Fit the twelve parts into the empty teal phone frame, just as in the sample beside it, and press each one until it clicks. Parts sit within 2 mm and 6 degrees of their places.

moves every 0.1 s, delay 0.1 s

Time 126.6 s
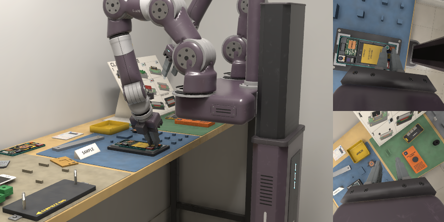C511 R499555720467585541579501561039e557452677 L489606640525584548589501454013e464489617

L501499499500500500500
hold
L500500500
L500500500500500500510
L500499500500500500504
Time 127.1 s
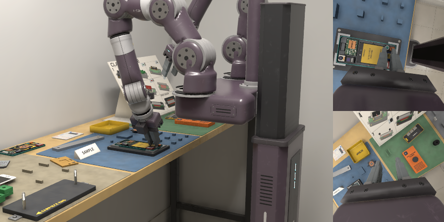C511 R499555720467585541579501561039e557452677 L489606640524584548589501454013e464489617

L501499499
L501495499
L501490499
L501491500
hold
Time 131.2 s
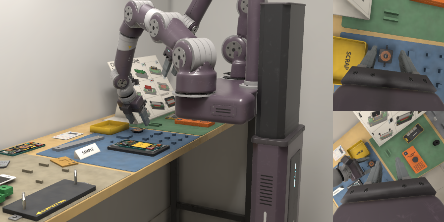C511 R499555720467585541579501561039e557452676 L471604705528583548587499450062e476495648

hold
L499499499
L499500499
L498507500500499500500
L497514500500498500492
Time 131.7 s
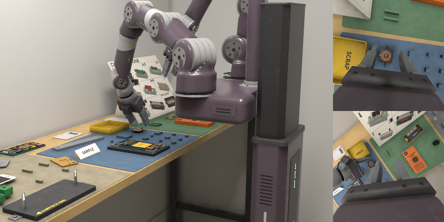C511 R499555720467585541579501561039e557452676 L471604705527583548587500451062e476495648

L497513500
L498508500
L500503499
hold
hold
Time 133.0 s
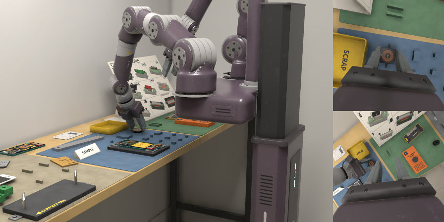C511 R499555720467585541579501561039e557452676 L470609705527584548588500452043e475500649

L502481491
L503476479
L505476466500500500500
L506480457
L507485453
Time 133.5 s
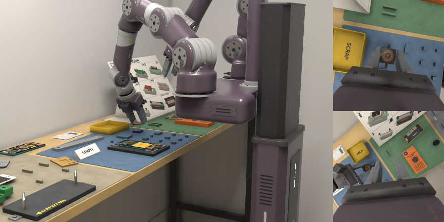C511 R499555720467585541579501561039e557452676 L471599696526583549588501453043e476490644

L507491451
L507495450499499500500
L507499448
L507501448
L507504450500500499500e485498476
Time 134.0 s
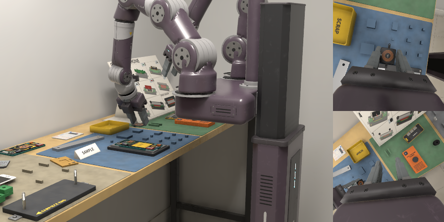C511 R499555720467585541579501561039e557452677 L474596670525583549589501454043e473480631

L507507451e482502476
L506512453e481508476
L506516457499500500500e481513477
L505518470e483516485
L503517483e486516493
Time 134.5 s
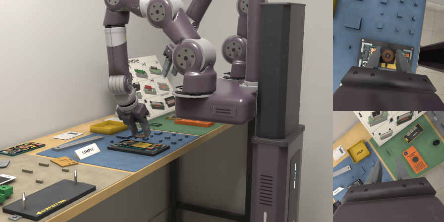C511 R499555720467585541579501561039e557452677 L478601647526583549589500454043e465482618

L501511493
hold
L501500499
hold
hold
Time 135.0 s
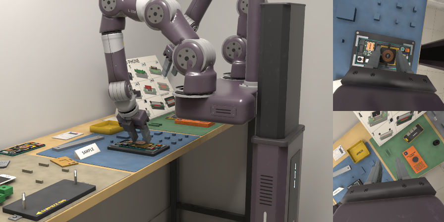C511 R499555720467585541579501561039e557452676 L478605644526583549589499454043e461487617

L501499500500499501500
L501499501
L501501501
L500502500
L500503499
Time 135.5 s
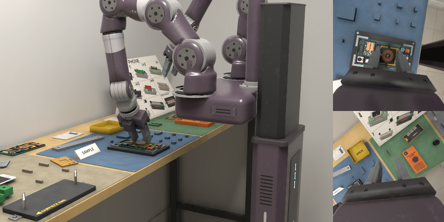C511 R499555720467585541579501561039e557452676 L478605645525584549589500454043e462487617

L500503499
hold
L501500499
hold
hold
L501500499500500500510
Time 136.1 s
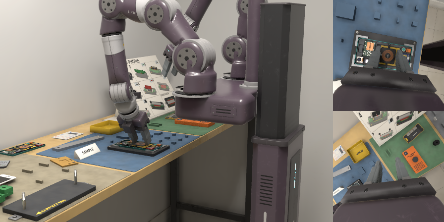C511 R499555720467585541579501561039e557452676 L478606645525583549589500454043e461488617

L501500499500500500503
L501497499
L501492500
L501491500
L501494500
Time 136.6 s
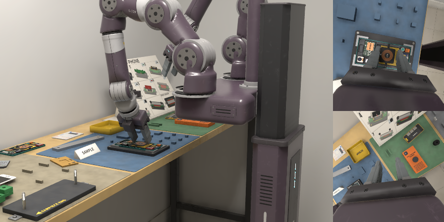C511 R499555720467585541579501561039e557452676 L478604645525584549589500454046e461487617

L501497501
hold
hold
L500499499500500500460
L501499499500500500460
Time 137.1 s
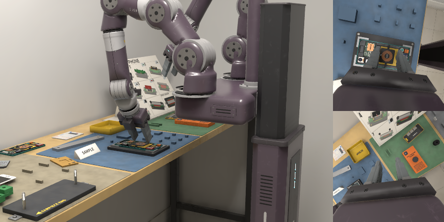C511 R499555720467585541579501561039e557452676 L478604645525584549589500454046e462486617

L501500500500500500460
L501500500
hold
L500503499
L500507500
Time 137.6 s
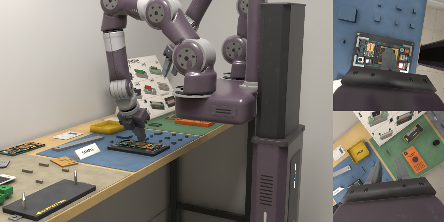C511 R499555720467585541579501561039e557452676 L478604645525584549589500454000e462486617

L501509500
L501508499
L501510499
L501512499
L501512499
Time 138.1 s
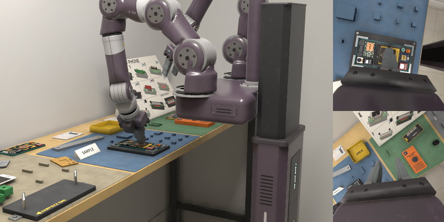C511 R499555720467585541579501561039e557452677 L478606645525583550589501454000e461488617

hold
hold
R501505506 L501503499
R502511515500499501500 L501494499
R495518527500497501500 L499485496499499500500
R488521537501495502500 L496476491500498500539
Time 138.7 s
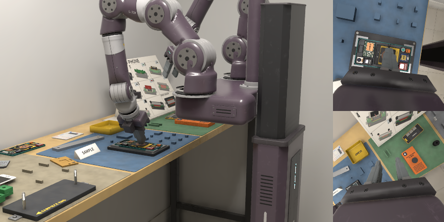C511 R500557723467585541579501562039e556454678 L478605645525583549589500455000e461488617

R485522541501495502500 L488473481500495500500
R485521543501495502500 L480473470499491500500
R486519544502494502500 L475477461499489500500
R488518546502494502500e493537523 L472481457500488500500e500488474
R492517546502494502500e495537523 L472486456500489500500e497487456
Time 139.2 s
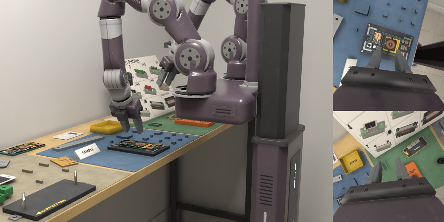C511 R492569744461584538572503569039e546468691 L471593634519583552594500465039e464475602

R497518547502495501500e495535525 L473489457500490500500e500491460
R501518548502495501500 L479492465499493500500
R506519550502494501500 L485494476499496499500
R511518549502494501500 L492497487
R516518547502494501500
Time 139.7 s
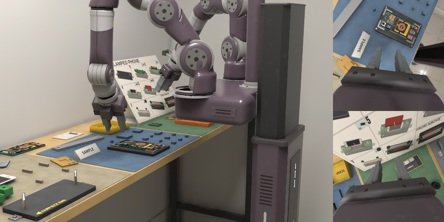C511 R490579769456583535565502576039e543486705 L459587615511583554598500480039e465470584

R521518543502495500500
R525518541502495500500
R529518538501495500500 L501499499
R533519536501495499500
R536520533501495499500
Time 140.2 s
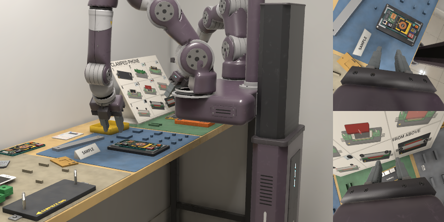C511 R500589791452582531557502582039e547500721 L458587614511583554598500480039e465470583

R536520530501495499500
R537521528501495499500
R536522526501496499500
R526518521500497499500
R513512515
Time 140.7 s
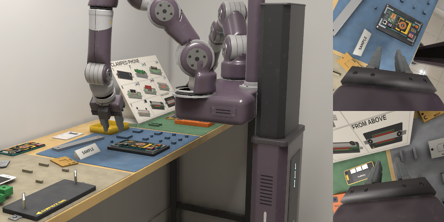C511 R518600807451583527549500587039e555514735 L458587614511584554598500480039e465470583

R505506508
Re501507500
hold
hold
R500499499501500500477
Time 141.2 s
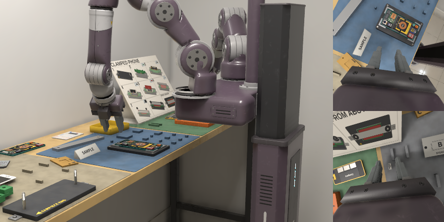C511 R522604812452584526548500588039e557520738 L458587614511584554598500480039e465471583

R500502499
R501502500
R501503499
R501509499
R501514499
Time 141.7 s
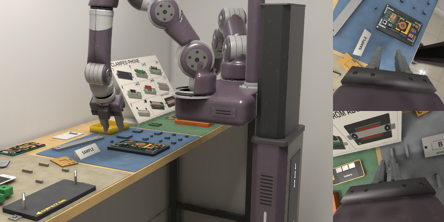C511 R522605812452583526548500588016e557520738 L458587614511584554598500480039e465471583

R501511499
hold
hold
hold
R500498499
R500496499
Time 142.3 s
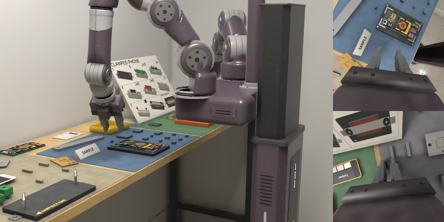C511 R522609812452583527548500588016e557524739 L458587614511584554598499480039e465471584

hold
hold
hold
R500498499500501500492
hold
hold
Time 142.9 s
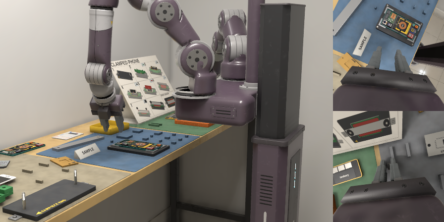C511 R522609812452583527548500588008e557523739 L458587614511584554598500480039e465471583

hold
R501499499500500500497
R501499499500500500507
hold
hold
hold
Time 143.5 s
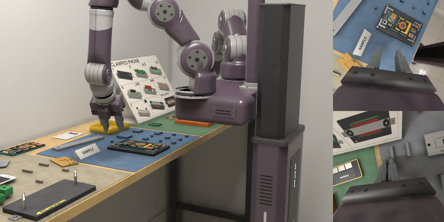C511 R522609812452583527548500588008e557523739 L458587614511584554598500480039e465471583

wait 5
R500498498
hold
hold
hold
R501490499
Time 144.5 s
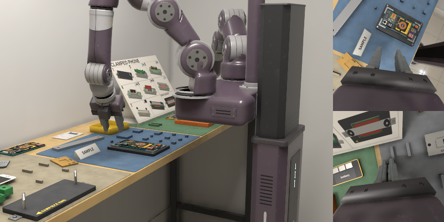C511 R522608811452583527548500588008e557522738 L458587614511584554598500480039e465471583

R501481499
R500470499
R500465499
R500461499
R500464499
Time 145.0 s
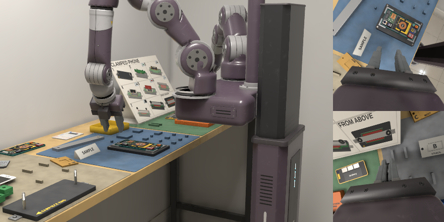C511 R522598811452583527549499587008e557514737 L458587614511584554598500480039e465471583

R500477499
R500491499
hold
hold
hold
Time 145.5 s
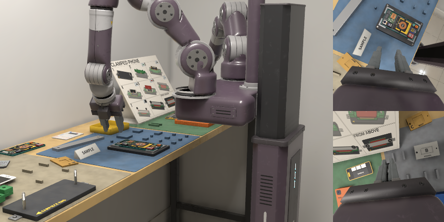C511 R522588811452584527548500587008e557508735 L458587614511584554598499480039e465471584

B501505500
B502514500
B504525500
B505535500
R499496497501500500500 B507545500
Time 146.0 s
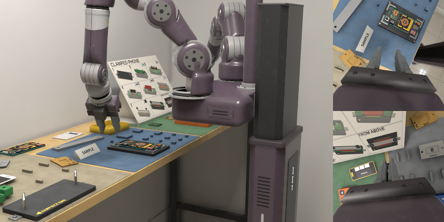C511 R518589806452583527548500588008e554507731 L454587609511584554598500480039e462471579

R500498498 B508553500
B509559500
B510563500
B510568500
R500498499 B510569500
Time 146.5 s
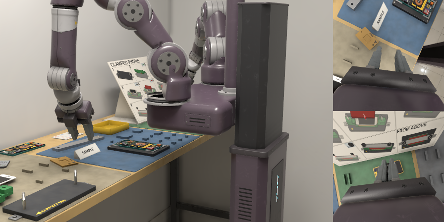C511 R500589782452583527548500588008e537508708 L436587585511584554598500480039e445471556

B511570500
B511569500
B510566500
B509561500
B509555500
